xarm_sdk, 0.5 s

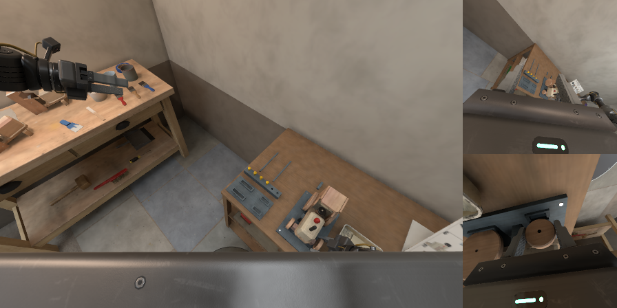R 215 -357 834, 34 35 -87, -72 69 0, 55. L 557 316 1334, 44 -75 -50, -43 -66 61, 70. Base. Head 0 55. Camera 122 0 1621, 57 0 -82, 0 -100 0
right.set_servo_cartesian([214.6, -356.8, 833.7, -179.9, 29.5, -133.8])
right.set_gripper_position(423)
left.set_servo_cartesian([556.8, 316.2, 1334.3, 129.0, -37.8, 3.8])
left.set_gripper_position(541)
base.move(0.0, 0.0, 0.0)
head.move(-0.1, 55.0)

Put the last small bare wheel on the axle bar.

right.set_servo_cartesian([216.8, -354.7, 821.5, -179.9, 29.5, -133.8])
right.set_gripper_position(338)
left.set_servo_cartesian([557.1, 316.0, 1334.2, 129.0, -37.8, 3.8])
